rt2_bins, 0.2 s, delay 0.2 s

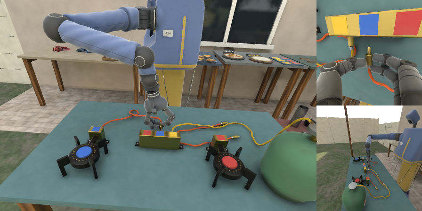R 680 -107 59, 0 24 -97, -14 -96 -24, 9, tips 0 -17 157, 15 15 160, -15 14 160. Base. Camera 1338 -170 575, -86 5 -51, 4 100 4

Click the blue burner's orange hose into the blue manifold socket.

0 128 128 127 128 128 128 255 128 128 128 128 128 128 128 128 128 128 128 128
